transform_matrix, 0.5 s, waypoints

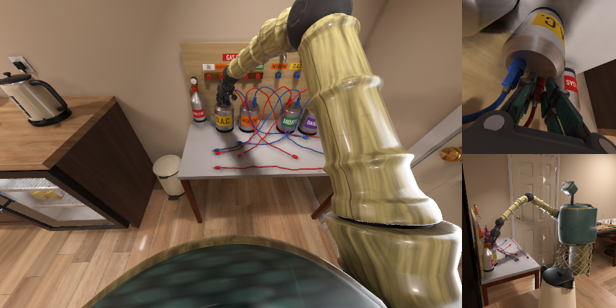R 1043 -54 223, 53 23 -82, -40 92 0, 19. Base. Camera 130 -9 685, 69 -8 -72, -12 -99 0
matrix: -0.751 -0.400 0.525 1.043 -0.331 0.916 0.225 -0.054 -0.572 -0.005 -0.821 0.223; gripper: 0.019
base: 0.000 0.000 0.000

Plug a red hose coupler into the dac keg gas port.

matrix: -0.753 -0.400 0.522 1.043 -0.332 0.916 0.224 -0.054 -0.568 -0.004 -0.823 0.222; gripper: 0.033
